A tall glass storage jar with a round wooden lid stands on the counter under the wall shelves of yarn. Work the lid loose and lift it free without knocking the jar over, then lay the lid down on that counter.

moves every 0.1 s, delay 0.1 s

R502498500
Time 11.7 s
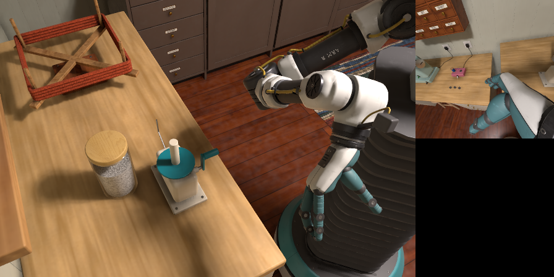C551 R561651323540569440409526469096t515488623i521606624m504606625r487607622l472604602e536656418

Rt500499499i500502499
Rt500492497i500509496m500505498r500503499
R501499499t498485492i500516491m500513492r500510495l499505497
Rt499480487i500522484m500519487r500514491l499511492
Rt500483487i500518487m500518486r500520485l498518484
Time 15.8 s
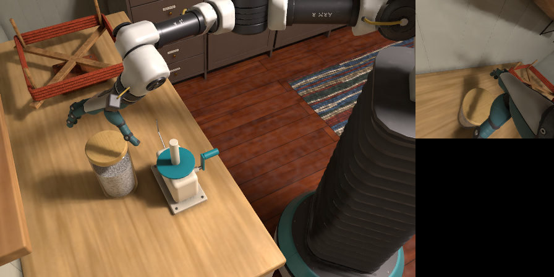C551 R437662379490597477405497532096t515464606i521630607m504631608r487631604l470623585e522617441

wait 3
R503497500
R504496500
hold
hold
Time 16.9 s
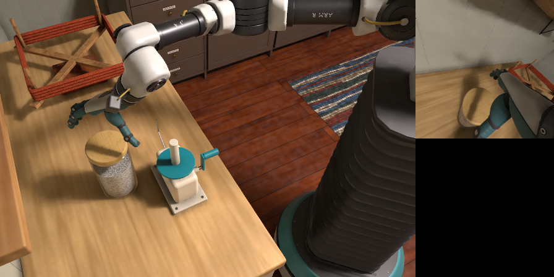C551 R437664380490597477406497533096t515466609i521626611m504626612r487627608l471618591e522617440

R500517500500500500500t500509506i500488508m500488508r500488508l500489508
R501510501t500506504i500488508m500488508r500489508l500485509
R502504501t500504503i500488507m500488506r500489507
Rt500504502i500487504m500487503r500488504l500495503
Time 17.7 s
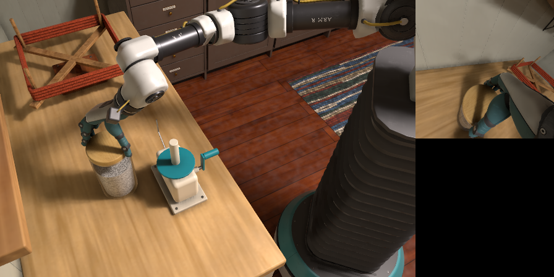C551 R435671380489597477406497533096t515485622i521599626m504598625r487599621l472597606e523622439

Rt500507502i500499500m500497500r500497500
Rt501523504i499486503m500491500
R502498500t501540502i499476504m500485500
R502496499t502545501i499474503m500483500
R502494499t502547501i499472502m501480499r500497500l500498501
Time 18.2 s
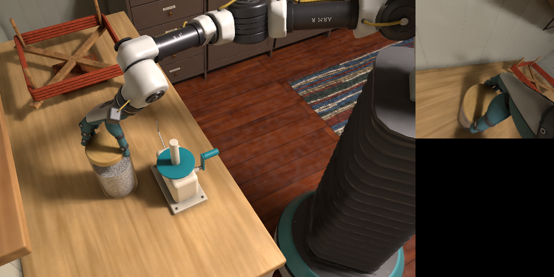C551 R436671380490597477406498533094t514490623i521600626m503599625r488596621l472597606e523622439

R502490500t502548502i499470501m501479499r500495500l500496502
R502485500t502548501
R503483501r500493501
R502485501
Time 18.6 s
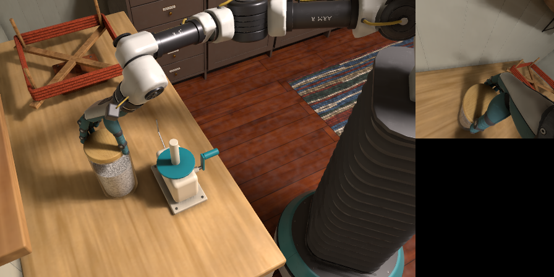C551 R436668380490597477406498533093t514489623i521597626m503598625r487594621l472593608e523621439

R501486501
R501491501
R502496501
hold
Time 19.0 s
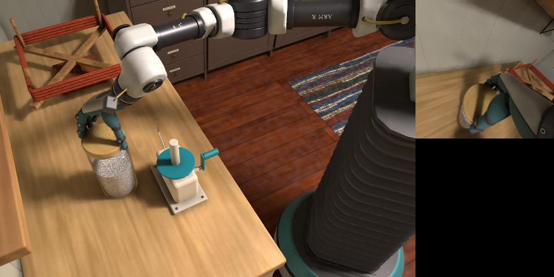C551 R436663380490597477406498533093t515489623i521597626m503597625r487593622l472593608e522619439

hold
R507496493499498503500
R513493484497496506500
R519490476496494509500
R524490469496492510500
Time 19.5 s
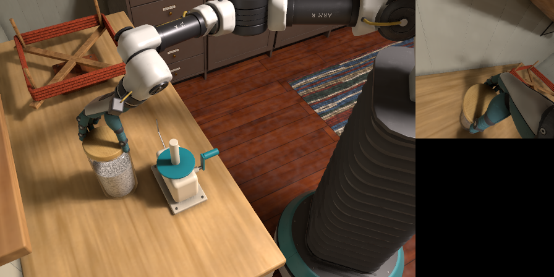C551 R437663378487596476405495531093t515489623i521597626m503597625r487593622l472593608e522616441

R528491462496490511500t500549502i499473501
R529493459496489512500
R529495458497489511500
R529498458498489509500
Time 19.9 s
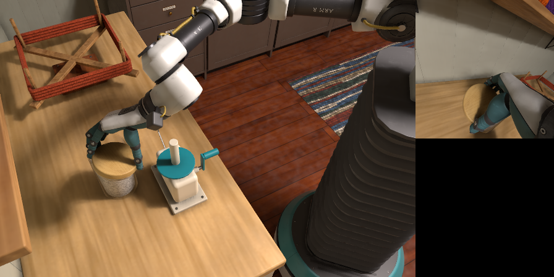C551 R447660363476592468404481519093t515489623i521597626m503597626r487593622l472593608e522611443

R528501457500489507500
R528505457501489505500
R527511458502490503500
R525518460503490501500
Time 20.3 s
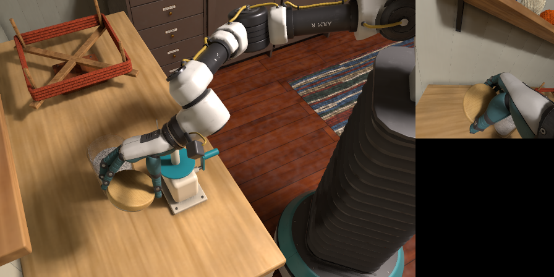C551 R460660342471588462405469502093t515489623i521597626m503597626r487593622l472593608e524630436

R521527465504489498500
R517535472505489496500
R512541480506490494500t500548502
R508545486507491492500
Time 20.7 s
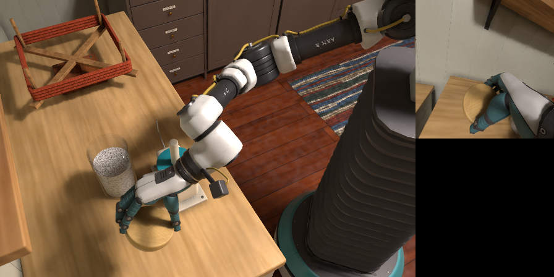C551 R469672327479591463405472485093t515489623i521597626m503597626r487593622l472593608e530646424

R504547492506494490500
R503547495506498488500
R502542497505500489500
R501535499504500491500
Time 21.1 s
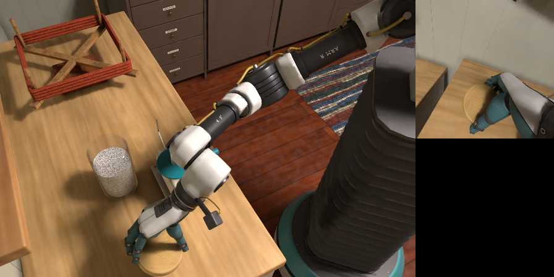C551 R472694322496596472404488474093t515489623i521597626m503597626r487593622l472593608e535654415

R501526501502500495500
R502519501t499547502m502481499r501496500
R501511501
R501507501
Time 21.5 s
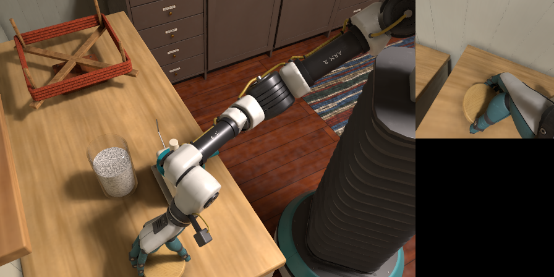C551 R472707322505597475404498473093t515489623i521597626m503597626r487593622l472593608e537656409

R502504501
R502501500
R501500501
R501500501
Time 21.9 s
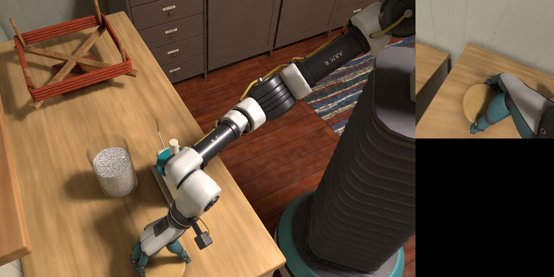C551 R472710322504597475404498473093t514489623i521597626m504597625r488593622l472593608e538656408

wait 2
Rt500523504i499486501m500490500r500498500
R501499501t500501500i500499500m500499500r500500501
Rt500498499i500502500m500502500r500502500l500502499
R502498501t500496498i500503500m500505500r500505500l500504498
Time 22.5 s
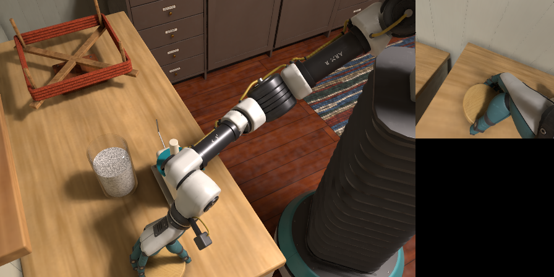C551 R472710322505597476404498473096t514486622i522597626m504598625r488593622l472593608e538656408

R502495501t500492495i500512495m500516496r500514498l500512494
R501492501t503482488i500524487m500519492r500524492l500520487
R501487501t502488492i500519489
R502481500499500501500t498496497i500511493m500509494r500514493
